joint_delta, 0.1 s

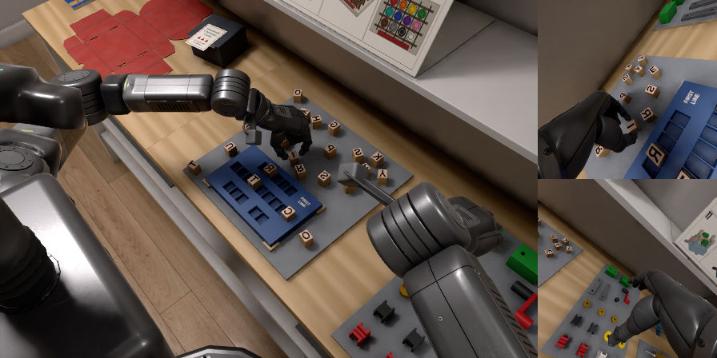R joints 131 59 -111 128 -103 74 -109, 434 -210 1032, 0 0 -100, 100 0 0, 96, tips 15 -12 123, 21 106 124, 4 106 125, -13 107 122, -28 104 102. L joints 60 53 -65 106 55 -58 26, 516 202 822, 0 0 -100, -90 44 0, 12, tips 15 -28 124, 15 -65 126, 7 -43 74, -10 -40 66, -22 -39 59. Torso joints 250. Base. Camera 115 -338 1612, 32 52 -79, 77 -63 -11

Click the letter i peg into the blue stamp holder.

L496500499498497504500493t500496501i501506500m500500500r500500499l500499499
